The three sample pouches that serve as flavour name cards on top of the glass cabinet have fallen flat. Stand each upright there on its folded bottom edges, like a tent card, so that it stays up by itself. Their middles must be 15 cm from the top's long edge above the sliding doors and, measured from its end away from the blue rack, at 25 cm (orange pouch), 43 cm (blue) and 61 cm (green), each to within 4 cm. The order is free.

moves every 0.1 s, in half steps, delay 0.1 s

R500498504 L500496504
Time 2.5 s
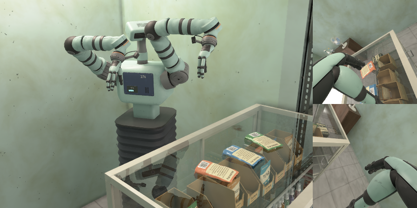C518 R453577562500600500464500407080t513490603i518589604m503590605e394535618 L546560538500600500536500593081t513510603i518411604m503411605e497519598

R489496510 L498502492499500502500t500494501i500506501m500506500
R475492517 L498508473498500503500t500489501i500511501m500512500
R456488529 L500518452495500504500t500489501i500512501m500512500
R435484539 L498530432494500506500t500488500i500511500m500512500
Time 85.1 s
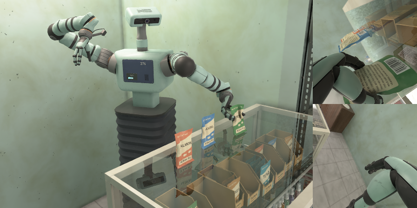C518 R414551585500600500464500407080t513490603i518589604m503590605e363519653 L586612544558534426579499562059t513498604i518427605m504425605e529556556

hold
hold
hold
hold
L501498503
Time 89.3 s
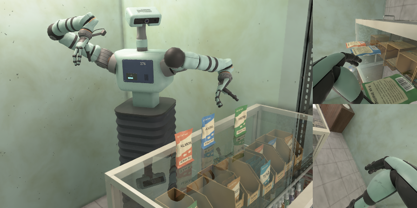C518 R414551585500600500464500407080t513490603i518589604m503590605e363519653 L579597554540577450579499562081t513521597i518400598m504399599e518544560

L501492503
hold
hold
hold
hold
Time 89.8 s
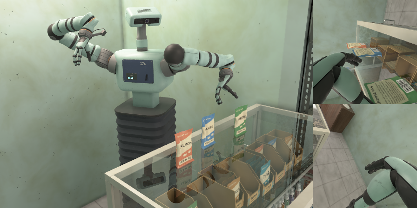C518 R414551585500600500464500407080t513490603i518589604m503590605e363519653 L579596554538579452579500562081t513521597i518400598m504399599e518543560

L501500503
hold
hold
hold
hold
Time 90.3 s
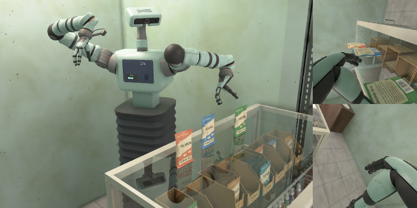C518 R414551585500600500464500407080t513490603i518589604m503590605e363519653 L579597554538579452579500562081t513521597i518400598m504399599e519543560

hold
hold
hold
hold
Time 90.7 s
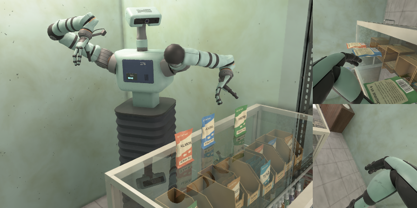C518 R414551585500600500464500407080t513490603i518589604m503590605e363519653 L579597554538579452579500562081t513521597i518400598m504399599e519543560

hold
hold
hold
hold
hold
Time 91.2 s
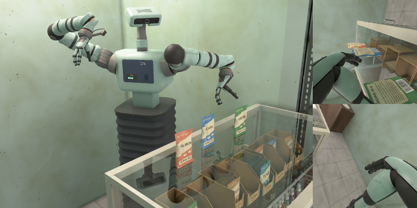C518 R414551585500600500464500407080t513490603i518589604m503590605e363519653 L579597554538579452579500562081t513521597i518400598m504399599e519543560

done
